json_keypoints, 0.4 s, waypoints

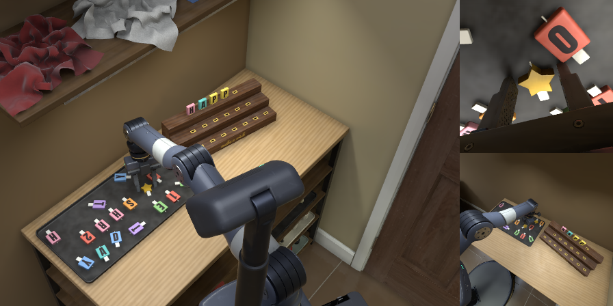R 663 150 20, -24 2 -97, -6 -100 -1, 47. Base. Camera -463 421 1461, 59 -31 -74, -42 -91 4
{"arm": {"points": [692.5, 147.9, 136.5, 665.5, 184.0, 20.3, 661.4, 116.9, 19.8]}, "base": [0.0, 0.0, 0.000]}

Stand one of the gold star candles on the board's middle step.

{"arm": {"points": [692.5, 147.8, 136.5, 665.4, 180.6, 20.3, 661.7, 120.3, 19.8]}}
